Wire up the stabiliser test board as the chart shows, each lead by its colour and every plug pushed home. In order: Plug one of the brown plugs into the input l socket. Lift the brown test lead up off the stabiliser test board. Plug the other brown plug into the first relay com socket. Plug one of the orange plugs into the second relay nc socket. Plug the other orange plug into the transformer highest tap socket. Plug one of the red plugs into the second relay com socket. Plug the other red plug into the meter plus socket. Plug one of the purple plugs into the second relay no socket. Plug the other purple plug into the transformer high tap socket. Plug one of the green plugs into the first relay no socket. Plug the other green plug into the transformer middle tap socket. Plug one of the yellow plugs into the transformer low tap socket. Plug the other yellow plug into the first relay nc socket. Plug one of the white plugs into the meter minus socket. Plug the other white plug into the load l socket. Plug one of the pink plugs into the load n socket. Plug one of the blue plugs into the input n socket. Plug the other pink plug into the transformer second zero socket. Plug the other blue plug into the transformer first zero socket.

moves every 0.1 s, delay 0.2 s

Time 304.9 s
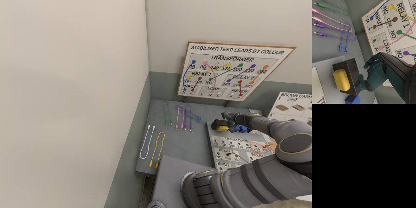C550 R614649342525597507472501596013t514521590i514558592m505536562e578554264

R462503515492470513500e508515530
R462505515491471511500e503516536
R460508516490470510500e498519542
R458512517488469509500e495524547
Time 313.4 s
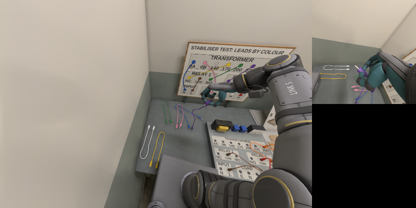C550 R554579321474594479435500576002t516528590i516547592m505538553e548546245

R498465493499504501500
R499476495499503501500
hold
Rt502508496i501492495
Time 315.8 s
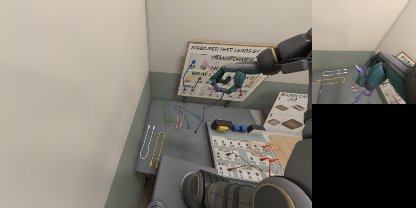C550 R553559317472594481443500582002t517527590i515547592m505538553e547546244

hold
hold
hold
hold
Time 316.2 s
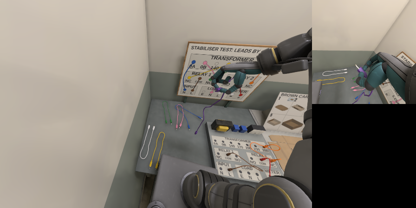C550 R553559317472594481443500582002t517527590i515547592m505538553e547546244

hold
hold
hold
hold
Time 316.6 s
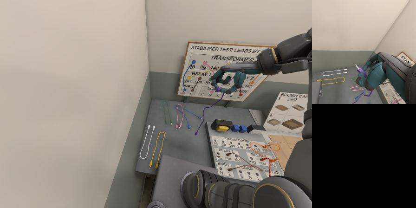C550 R553559317472594481443500582002t517527590i515547592m505538553e547546244

hold
hold
hold
hold
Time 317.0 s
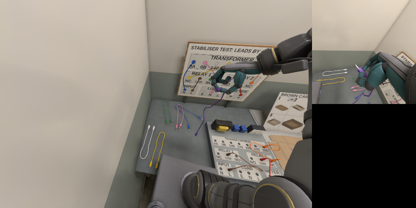C550 R553559317472594481443500582002t517527590i515547592m505538553e547546244

hold
hold
hold
hold
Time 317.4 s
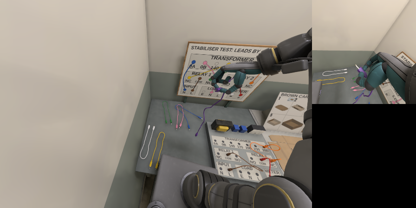C550 R553559317472594481443500582002t517527590i515547592m505538553e547546244

hold
hold
hold
hold
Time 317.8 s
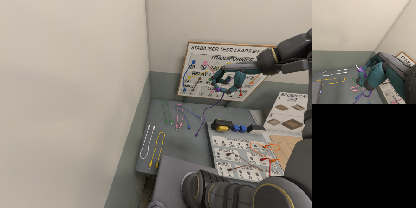C550 R553559317472594481443500582002t517527590i515547592m505538553e547546244

hold
hold
hold
hold
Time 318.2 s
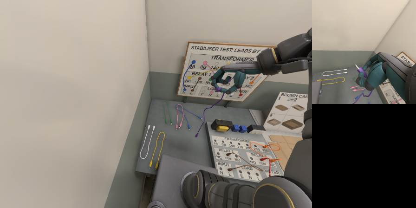C550 R553559317472594481443500582002t517527590i515547592m505538553e547546244

hold
hold
hold
R500513500501493498500
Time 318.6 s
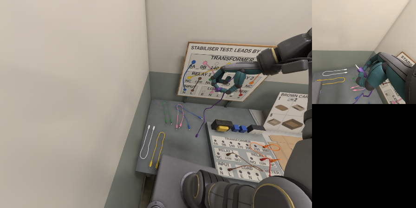C550 R553559317472594481443500582002t517527590i515547592m505538553e547546244

R500527499503485497500
R500541500505477495500
R501547500506472495500t500506497
R503549499507469494500t500507497i501494497
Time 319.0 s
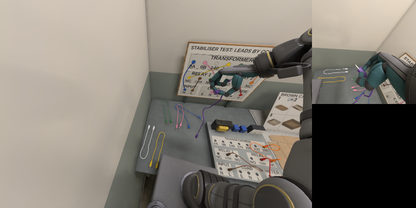C550 R552563317475595480437500578002t517527590i515547592m505538553e547546243

R506547498507468495500t500509496i502492496
R510544497508468495500t500510496i502491495
R513541496509467496500t501511495i502490494
R517538495509467497500t501512494i501489493
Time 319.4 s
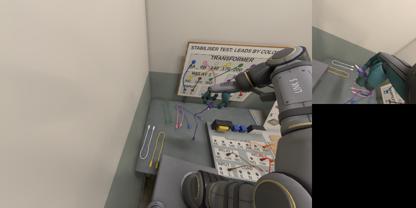C550 R554581316489598482413499550002t516528590i516547592m505538553e548546245

R520534494509468498500
R523531493509468499500
R526528491510467500500
R528525491510467501500
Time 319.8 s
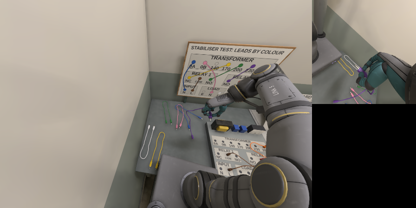C550 R559595314499600491401500511002t516528591i515547592m505538553e550546251

R530522491509468502500
R532519491509467503500
R533517491509467504500
R527513492507472504500
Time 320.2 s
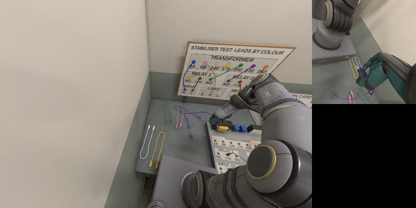C550 R569605311499600503405500470002t516528591i515547592m505538553e552546257

R520510494504479503500e499503518
R515507496503485502500e491503520
R514505497503486501500t501508496i502492495e487504522
R518505496504483502500t500507496i501493496e485507528
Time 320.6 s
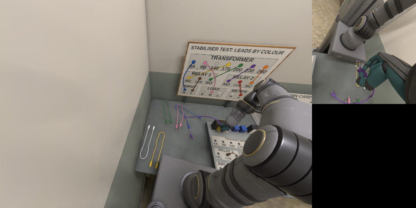C550 R579610309491599510421499439002t516528591i515547592m505538553e554547264

R525508493505477504500t500505497i500495497e483513540
R531510492505471507500i500495497e483521552
R534512491505467508500t500507497i501494497e485528557
R535512491504466509500t501508496i502493496e491534555
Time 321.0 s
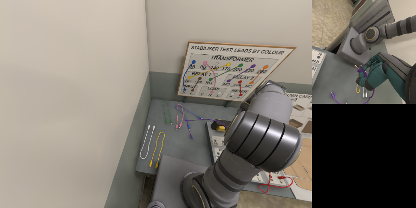C550 R585613307485598512436500423002t516528591i515547592m505538553e549549274

R535513491503466509500t501509496i502492495e496537550
R534513492502467509500t501511495i502491494e501537543
R533513492501468509500t501512494i501489493e504535535
R533513493501468509500e507532529
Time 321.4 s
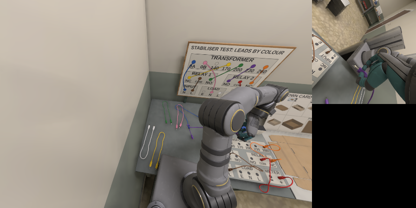C550 R597617303470595508473500404002t516528590i517547592m505538553e545561294

R533513493500468509500i499489492e508530524
R533513492499467509500e508528520
R534514492497467509500e507528518
R534514492496467508500e506530517
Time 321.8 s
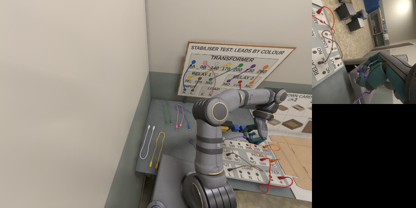C550 R608621301458591495513500401002t516528591i517547592m505538553e547573305

R534514493496468508500e504532516
R534514492495468508500e502534515
R534515492494467508500e501535513
R535516491493466507500e499534511
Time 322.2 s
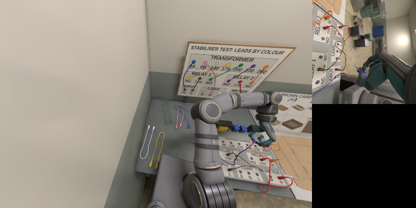C550 R620626297455585473552500415002t516528591i517547592m505538553e549584312

R535517491493466506500e497525507
R535518491493467505500e496515504
R533520491492468504500t503512493i501489493
R532523491492468503500
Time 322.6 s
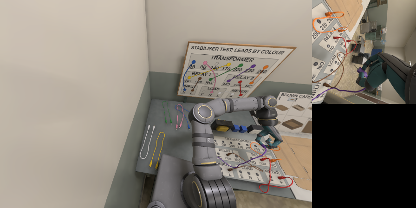C550 R633630294464578448582500443002t516528591i517547592m505538553e550595316

R532526491492468502500
R530532491492468501500i502490494
R527539491491467500500
R520547493491467499500
